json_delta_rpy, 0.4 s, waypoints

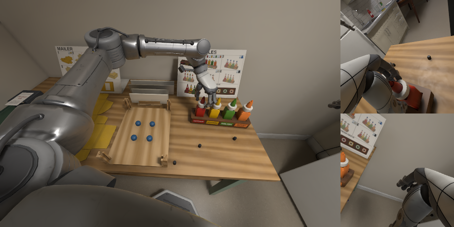R 538 -439 248, 0 0 -100, 100 0 0, 104, tips 9 -10 133, 25 112 135, 6 113 135, -11 113 131. L 593 13 132, 0 2 -100, 47 88 2, 46, tips 13 -19 134, 26 -81 135, 7 -81 136, -11 -46 61. Base. Camera 130 25 533, 62 22 -75, 33 -94 0

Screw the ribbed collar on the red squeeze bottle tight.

{"right": {"position": {"x": 0.0, "y": -0.6, "z": -0.4}, "middle": {"middle_x": 0.1, "middle_y": 0.0, "middle_z": 0.0}}, "left": {"position": {"x": -0.5, "y": -0.4, "z": 0.4}, "rotation": {"roll": -1.0, "pitch": -0.3, "yaw": 41.8}, "grip": 0.43, "thumb": {"thumb_x": -0.5, "thumb_y": 0.7, "thumb_z": 0.0}, "index": {"index_x": -0.1, "index_y": 0.6, "index_z": -0.1}, "middle": {"middle_x": 0.0, "middle_y": 1.1, "middle_z": 0.0}, "ring": {"ring_x": 0.0, "ring_y": 0.5, "ring_z": -0.1}}, "base": {"forward": 0.1, "left": -0.1, "turn_left": 0.0}}
